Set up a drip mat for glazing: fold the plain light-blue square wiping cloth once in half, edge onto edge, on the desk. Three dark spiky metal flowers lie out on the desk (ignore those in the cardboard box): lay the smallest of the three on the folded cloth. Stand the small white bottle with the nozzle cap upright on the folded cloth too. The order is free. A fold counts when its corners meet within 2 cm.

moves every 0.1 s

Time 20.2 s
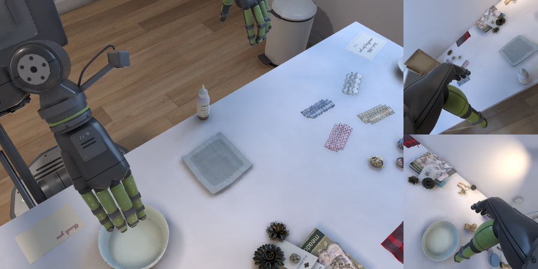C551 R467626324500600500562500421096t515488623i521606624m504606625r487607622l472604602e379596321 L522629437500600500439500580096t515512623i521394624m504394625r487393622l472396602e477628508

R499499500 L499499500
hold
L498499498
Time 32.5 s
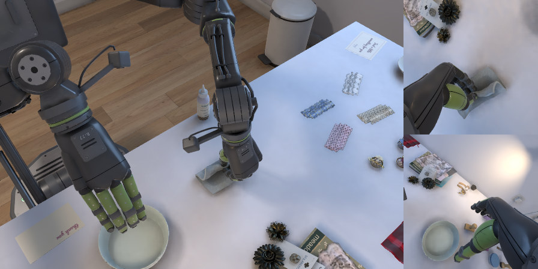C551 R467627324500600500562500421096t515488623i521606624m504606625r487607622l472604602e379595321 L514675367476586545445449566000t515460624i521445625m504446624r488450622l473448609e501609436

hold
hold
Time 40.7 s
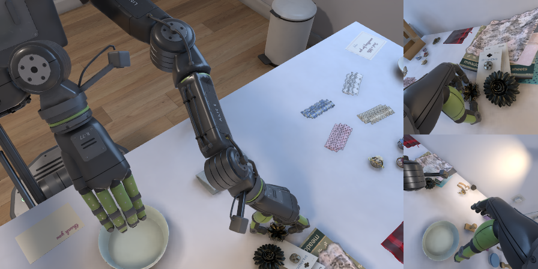C551 R467627324500600500562500421096t515488623i521606624m504606625r487607622l472604602e379595321 L541684330506599485400506502027t516483607i516424608m506456574r490460566l479461560e484618407

Li500501499
Lt500496499i500504498m500500498r500500498l500499498
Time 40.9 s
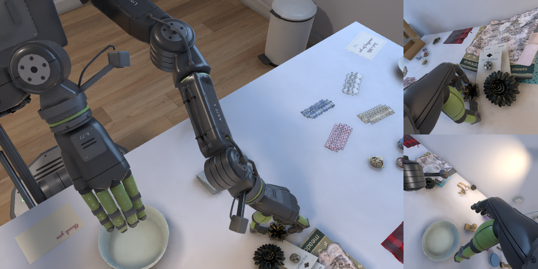C551 R467627324500600500562500421096t515488623i521606624m504606625r487607622l472604602e379595321 L541684330506599485400506502027t516482607i516424608m506456574r490460566l479461560e484618407

L499499501t500494499i501506498m500500497r500500497l501500497
L499500501m500500497l501499497
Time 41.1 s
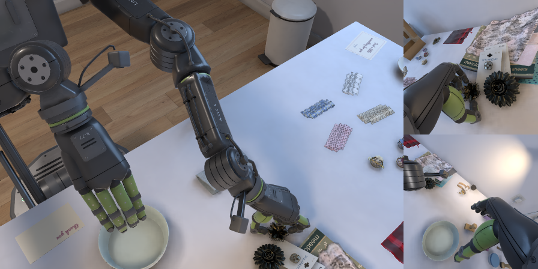C551 R467627324500600500562500421096t515488623i521606624m504606625r487607622l472604602e379595321 L541684330506599485400506502026t516482607i516425607m506456572r490460564l479461558e484618407

Lm500500497r500500497l501499497
Lm501500497r500500497
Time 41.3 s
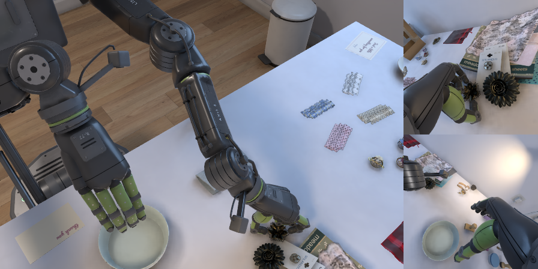C551 R467626324500600500562500421096t515488623i521606624m504606625r487607622l472604602e379595321 L541684330506599485400506502026t516482607i516425607m506456570r490460563l479460556e483618407

L498501501m501500497r500500497l500500498
Lm500500497r500500497l500500498
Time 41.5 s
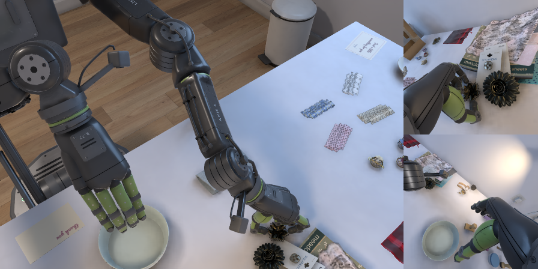C551 R467626324500600500562500421096t515488623i521606624m504606625r487607622l472604602e379595321 L541684330506599485400506502026t516482607i516425607m507456569r490460561l479460555e483619407

hold
L499500501m500500497r500499497l500499498
hold
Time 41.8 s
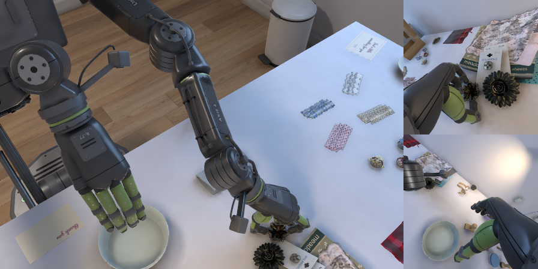C551 R467627324500600500562500421096t515488623i521606624m504606625r487607622l472604602e379595321 L541684330506599485400506502026t516482607i516425607m506456567r490460559l479460553e483619406

Lm500500497l500499498
Lm500499498r499499498
hold
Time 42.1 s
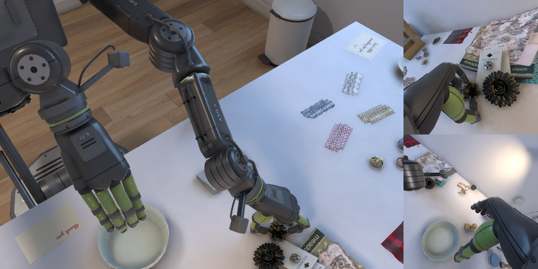C551 R467627324500600500562500421096t515488623i521606624m504606625r487607622l472604602e379595321 L541684330506599485400506502026t516482607i516425607m506456564r490459557l478459552e483619406

L498499501
L498494501m500499499r500498499
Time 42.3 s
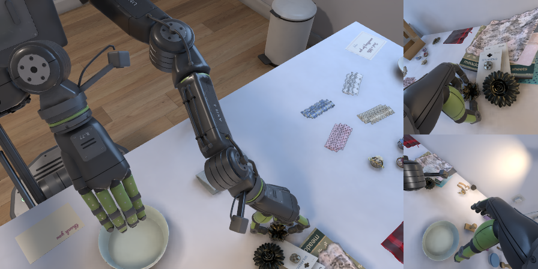C551 R467627324500600500562500421096t515488623i521606624m504606625r487607622l472604602e379595321 L541684330506599485400506502027t516482607i516425607m506455564r490458556l478459551e483619407

L499487501500501500500
L499479501500504500500
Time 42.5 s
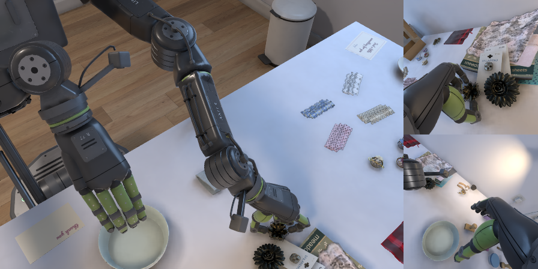C551 R467627324500600500562500421096t515488623i521606624m504606625r487607622l472604602e379595321 L541682330506599485400506502027t516482607i516425607m506455563r490457556l478459551e485618408

L498474503501508500500
L496472508501512500500
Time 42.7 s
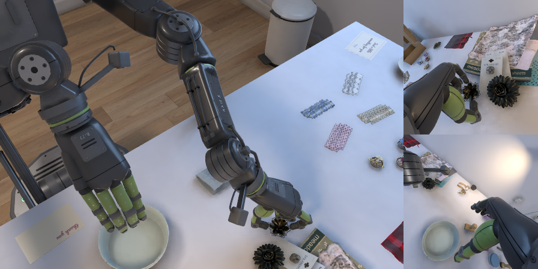C551 R467627324500600500562500421096t515488623i521606624m504606625r487607622l472604602e379595321 L541677330505599486401506508027t516482607i516425607m506455563r490457556l478459551e488615411

L492475516502515501500
L486485528502517501500
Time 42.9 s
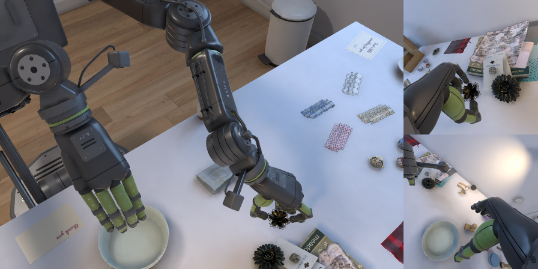C551 R467627324500600500562500421096t515488623i521606624m504606625r487607622l472604602e379595321 L539671333503599486402506519027t516482607i516425607m506455563r490457556l478459551e493612419

L481495536502518501500e523494553
L479499540503518501500e518494553
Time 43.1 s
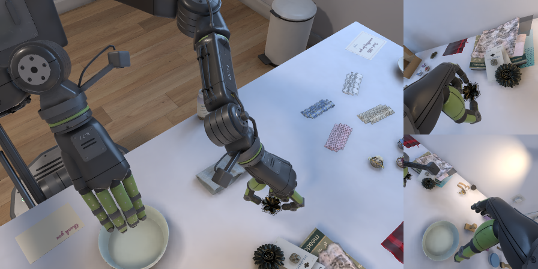C551 R467627324500600500562500421096t515488623i521606624m504606625r487607622l472604602e379595321 L537670339502599487404506528027t516482607i516425607m506455563r490457556l478459551e499611430

L479498540503517501500e513494550
L479499540503517501500e509495549
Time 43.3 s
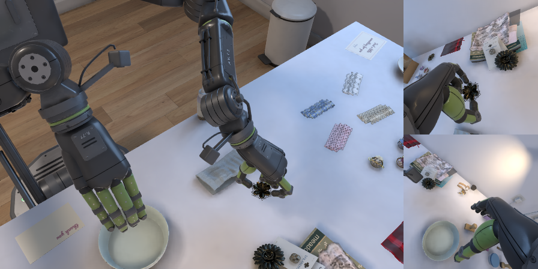C551 R467626324500600500562500421096t515488623i521606624m504606625r487607622l472604602e379595321 L531670350500599489410505543027t516482607i516425607m506455563r490457556l478459551e502610441

L479499539503518502500e506493545
L479499539503518502500
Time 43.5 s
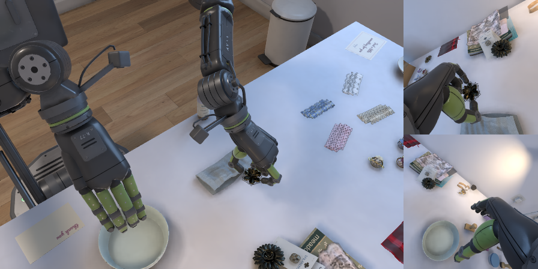C551 R467627324500600500562500421096t515488623i521606624m504606625r487607622l472604602e379596321 L527670358498600492417503555027t516482607i516425607m506455563r490457556l478459551e503608452

L480501537502517501500
L484509531502514501500
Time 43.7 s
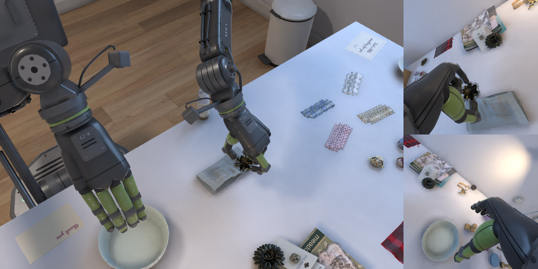C551 R467627324500600500562500421096t515488623i521606624m504606625r487607622l472604602e379596321 L524670365497600493422502563027t516482607i516425607m506455563r490457556l478459551e503607461

L488517522502510501500
L493521511
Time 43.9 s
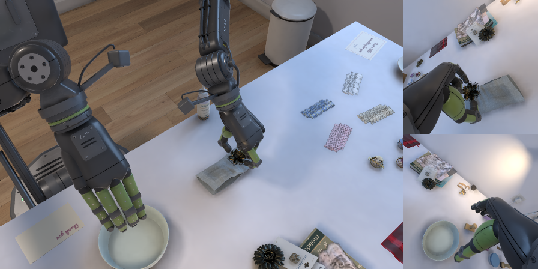C551 R467626325500600500562500421096t515488623i521606624m504606625r487607622l472604602e379596321 L520674372496600495430501571027t516482607i516425607m506455563r490457556l478459551e503608466

L497521503
L499517499
